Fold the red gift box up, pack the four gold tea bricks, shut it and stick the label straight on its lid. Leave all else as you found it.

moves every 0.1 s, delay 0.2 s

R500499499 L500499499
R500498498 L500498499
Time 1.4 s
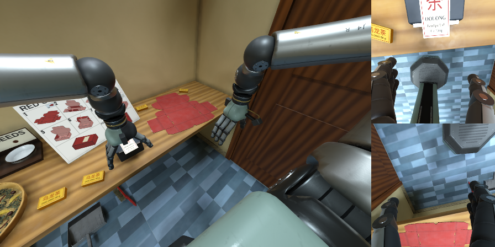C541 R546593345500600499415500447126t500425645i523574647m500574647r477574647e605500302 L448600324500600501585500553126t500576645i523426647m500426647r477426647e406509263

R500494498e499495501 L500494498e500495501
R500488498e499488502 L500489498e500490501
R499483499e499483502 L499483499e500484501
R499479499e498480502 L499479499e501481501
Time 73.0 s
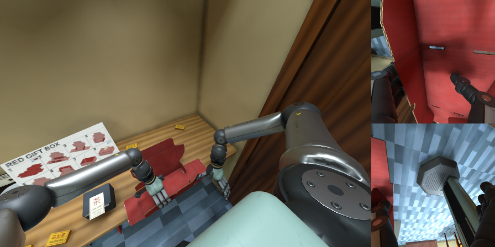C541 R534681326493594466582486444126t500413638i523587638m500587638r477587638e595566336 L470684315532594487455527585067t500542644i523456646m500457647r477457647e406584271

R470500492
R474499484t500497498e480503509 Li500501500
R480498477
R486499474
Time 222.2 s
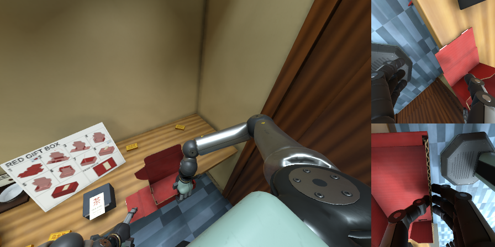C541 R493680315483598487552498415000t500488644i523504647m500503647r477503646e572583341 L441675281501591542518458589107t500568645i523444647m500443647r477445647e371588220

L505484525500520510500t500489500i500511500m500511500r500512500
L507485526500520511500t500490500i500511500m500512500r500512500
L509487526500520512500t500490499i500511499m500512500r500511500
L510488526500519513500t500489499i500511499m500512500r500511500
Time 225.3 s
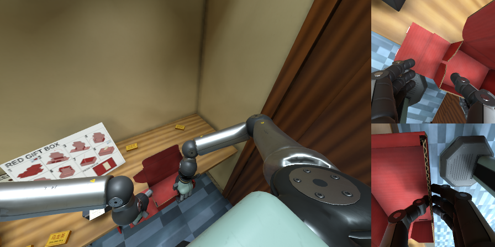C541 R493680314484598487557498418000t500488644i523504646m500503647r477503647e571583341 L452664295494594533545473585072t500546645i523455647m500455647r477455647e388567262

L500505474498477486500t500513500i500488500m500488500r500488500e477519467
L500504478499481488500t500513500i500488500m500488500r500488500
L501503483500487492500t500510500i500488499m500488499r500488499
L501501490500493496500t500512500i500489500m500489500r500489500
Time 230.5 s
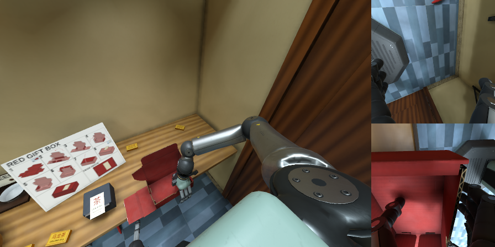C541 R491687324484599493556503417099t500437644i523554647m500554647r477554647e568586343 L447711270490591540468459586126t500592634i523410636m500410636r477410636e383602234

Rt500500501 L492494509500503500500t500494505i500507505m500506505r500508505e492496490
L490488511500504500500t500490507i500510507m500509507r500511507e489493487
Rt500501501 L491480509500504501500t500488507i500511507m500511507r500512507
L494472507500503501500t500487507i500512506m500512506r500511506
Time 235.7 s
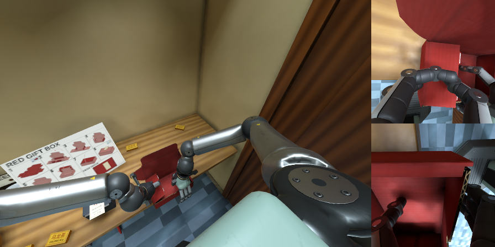C541 R490687324484598493556503417097t500440645i523554647m500554647r477554647e568585342 L456669317503587549581469550033t500525643i523522611m500474647r477474647e389571263

L501508501498500505500t500512504i500500494r500504499
L503507502494500511500t500509505i500500494r500505499
L502508503493500512500t500504505i500499494r500506498
L502508502493500510500t500496504i500499495
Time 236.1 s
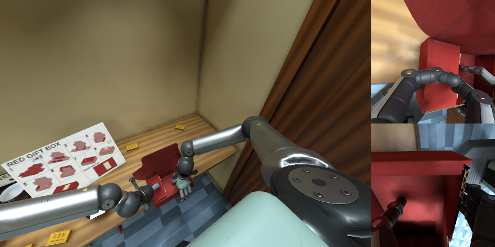C541 R491687324484599493556503417097t500439645i523554647m500554647r477554647e568585342 L456673317504586550581468550045t500536646i523523603m500473647r477474646e387576260

L501508501495500508500t500487501i500499496
L501509501497500505500
L501509502498499503500
L501507501499499502500t500497495r500498502
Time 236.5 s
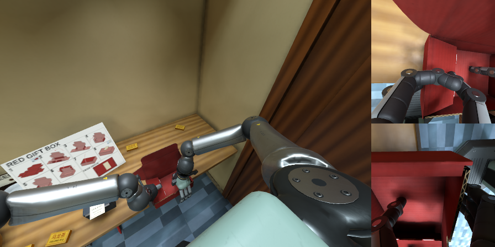C541 R490687324484598493556503417097t500439645i523554647m500554647r477554647e568585342 L457676317494590544584480551042t500533650i523522598m500473647r477475645e394577266

Lt500505494r500498502
Lt500508494r500498503
Lt500508493r500500502
Lt500502494r500503500
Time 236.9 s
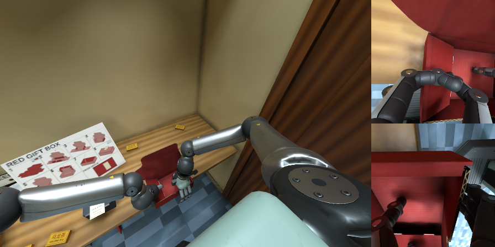C541 R490687324484598493556503417097t500439645i523554647m500554647r477554647e568585342 L457678318492590543584482552041t500532646i523522597m500473647r477472647e397578268

Lt500495498
Lr500503497
Lr500502497
Lt500496500m500501499
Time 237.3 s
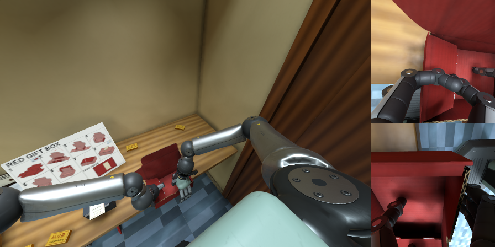C541 R490687324484598493556503417097t500439645i523554647m500554647r477554647e568585342 L457678318492590543584483552044t500535641i523522597m500473647r477472648e397578268

Lm500502499r500504497
Lt500498501m500503499r500506497
Lt500488502r500508498
Lm500504500r500509500
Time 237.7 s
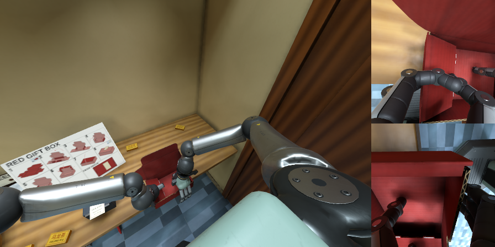C541 R490687324484598493556503417097t500439645i523554647m500554647r477554647e568585342 L457678317492590543584483552042t500533641i523522597m500473646r477473645e397578268

Lr500509501
Lm500503501r500508502
Lr500508502
Lm500502500
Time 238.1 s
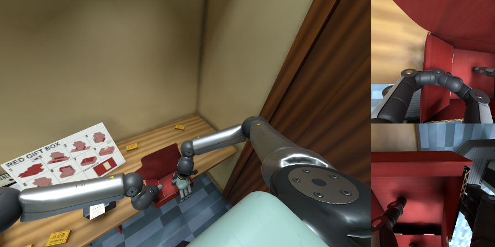C541 R490687324484598493556503417097t500439645i523554647m500554647r477554647e568585342 L457678317492590543584483552035t500527644i523522597m500474647r477474647e397578268

hold
Rt500505501
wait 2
Lt500490500m500499498r500497497
Lt500483500m500498498r500492498
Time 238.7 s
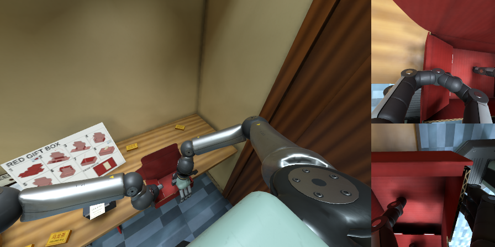C541 R490687324484598493556503417097t500440645i523554647m500554647r477554647e568585342 L457678317492590543584483552034t500526644i523522597m500475648r477474649e397578268

Lm500498497r500492497
Lm500500498r500495497
Lm500503499r500503498
Lm500506501r500506500
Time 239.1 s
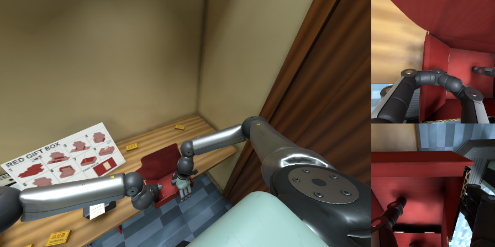C541 R490687324484598493556503417097t500440645i523554647m500554647r477554647e568585342 L457678318492590543584482552030t500519646i523522597m500472646r477468647e397578268

Lm500508502r500507501
hold
hold
Rt500504502 Lm500500499r500504500
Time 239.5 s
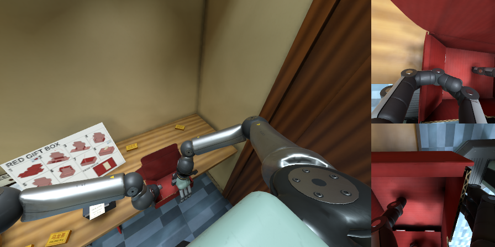C541 R490687324484598493556503417097t500440645i523554647m500554647r477554647e568585342 L457678318492590543584482552025t500516646i523522597m500473646r477470646e397578268

Lm500500498r500506500
Lm500500497r500507500
Lt500487495m500505498r500512499
Lt500476487m500509499r500514498
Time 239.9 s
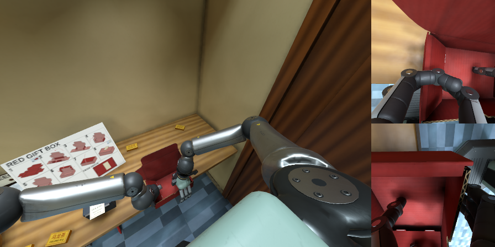C541 R490687324484598493556503417097t500439645i523554647m500554647r477554647e568585342 L457678318492590543584483552024t500515646i523522597m500473647r477472647e397578268

Lm500510500r500515497
Lm500508502r500516496
Lm500508502r500517495
Lr500518495
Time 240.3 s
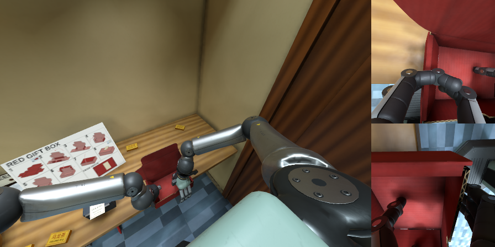C541 R490687324484598493556503417097t500439645i523554647m500554647r477554647e568585342 L457678317492590543584483552011t500505642i523522597m500476646r477475647e397578268

Lm500510499
hold
hold
Rt500505502
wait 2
Rt500505501 Lt500485490m500498497r500504498
Lt500484489m500495497r500505497
Lm500494497r500508497
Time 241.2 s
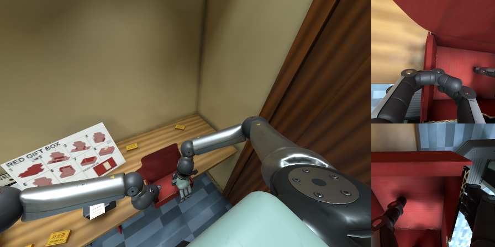C541 R490687324484598493556503417097t500439645i523554647m500554647r477554647e568585342 L457678317492590543584483552011t500505642i523522597m500476649r477475647e397578268

Lm500500497r500513497
Lm500505498r500516497
Lt500487491m500506500r500515497
Lm500508502
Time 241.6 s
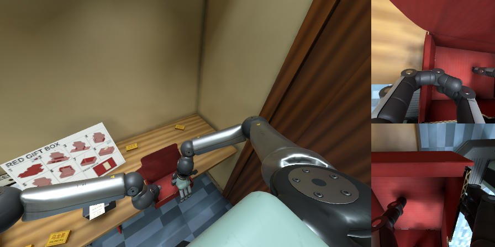C541 R490687324484598493556503417097t500440645i523554647m500554647r477554647e568585342 L457678318492590543584483551012t500502640i523522597m500473645r477472647e397578268

hold
Lm500506501r500507500
Lm500509499r500511499
Lm500512498r500513499
Lm500515496r500514498
L498500499501500499500m500517495r500515497
L498500499504500494500m500517495r500517496
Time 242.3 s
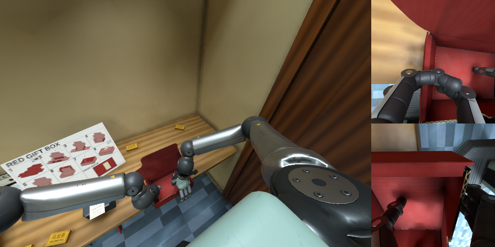C541 R490687324484598493556503417097t500440645i523554647m500554647r477554647e568585342 L457678317492590543584483552011t500503640i523522597m500474648r477473648e397578268

L498499499506500489500
L498498499508500487500e472497476
L498498499508500488500
L499498500505499492500m500501499r500505498
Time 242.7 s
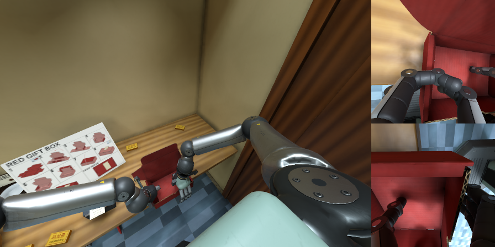C541 R490687324484598493556503417097t500440645i523554647m500554647r477554647e568585342 L456678317500588547582473550011t500505641i523522597m500476647r477474648e392578264

L500498501503499496500m500501499r500508498
Lr500511496
Lm500506498r500517496
Lt500502498m500509497r500518495
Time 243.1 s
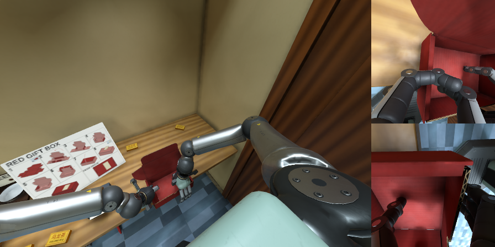C541 R490687324484598493556503417097t500440645i523554647m500554647r477554647e568585342 L456677317507585552579463549013t500504641i523522597m500474647r477471647e385577258

Lt500514499m500512497
L500499500t500511497m500514497
Lt500510495m500513497r500516496
Lt500510495m500510499r500515497
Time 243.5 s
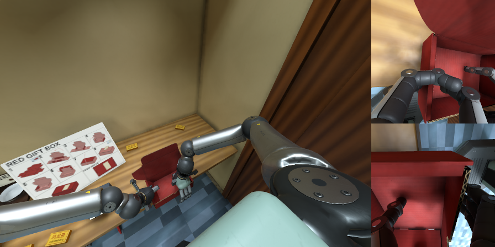C541 R491687324484599493556503417097t500440645i523554647m500554647r477554647e568585342 L456678317507585553579463549017t500513641i523522597m500478646r477475646e385577258

Rt500504502 L504498501500500499500t500506498m500507500
L504498502t500499501m500503501r500513498
hold
hold
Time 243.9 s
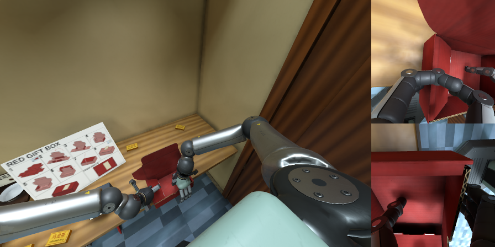C541 R491687324484599493556503417097t500440645i523554647m500554647r477554647e569585342 L455678317507585552579463549024t500523637i523522597m500481647r477477647e385577257

hold
hold
hold
L504500502497500504500
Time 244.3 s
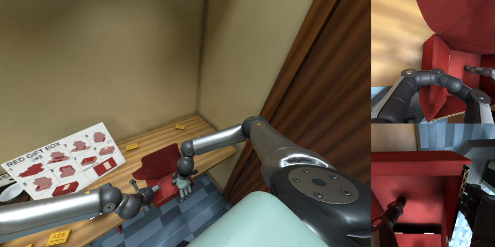C541 R491687324484599493556503417098t500439645i523554647m500554647r477554647e568585342 L455677317507585552579463549023t500521639i523522597m500480648r477477648e385577258

L504502502494500509500
Rt500505501 L505503502492500513500m500495499r500499499
L504503502491499515500m500492498r500498498
L503503501491499515500m500492498r500496497
